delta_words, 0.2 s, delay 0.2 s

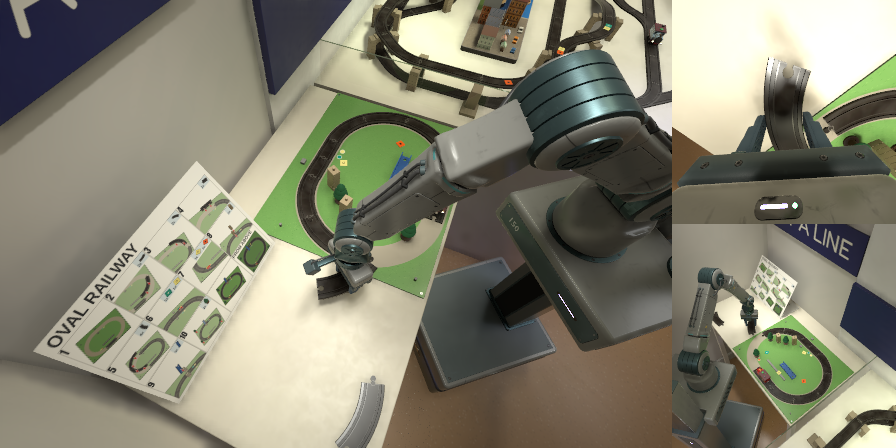R 41 748 292, -2 100 0, -49 -1 87, 51. Base. Camera 1617, 2 86 51, 100 -2 0

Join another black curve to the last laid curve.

R right 61 down 17 away 71 cw 26 close 9 B500500500
